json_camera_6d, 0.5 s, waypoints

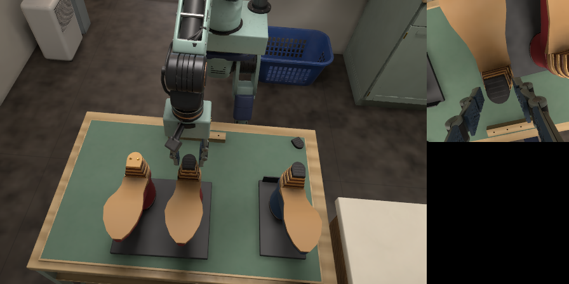R -61 39 802, -5 58 81, -100 -6 -1, 49. Base. Camera 932, 5 -58 -82
{"arm": {"position": [-0.061, 0.039, 0.802], "rotation": [-0.041, 0.814, -0.580, -0.998, -0.061, -0.015], "gripper": 0.049}, "base": [0.000, 0.000, 0.000]}

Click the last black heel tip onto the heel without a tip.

{"arm": {"position": [-0.056, 0.030, 0.795], "rotation": [-0.059, 0.814, -0.578, -0.997, -0.075, -0.004], "gripper": 0.049}, "base": [0.000, 0.000, 0.000]}
